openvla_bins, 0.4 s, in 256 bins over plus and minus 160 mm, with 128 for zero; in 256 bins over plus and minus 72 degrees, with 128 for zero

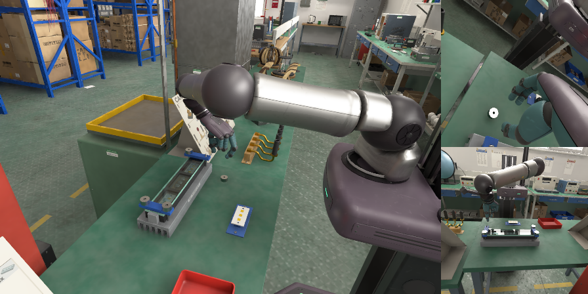R 2 15 876, -4 87 50, 91 25 -34, 38, tips 15 21 124, 24 73 125, 6 74 125, -10 41 64, -21 39 59. Base. Camera 1376, 4 -87 -49

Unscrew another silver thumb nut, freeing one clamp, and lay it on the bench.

122 123 130 125 187 161 100 128 128 128 128 128 128 128 128 128 128 127 128 128 128 128 128 128 128
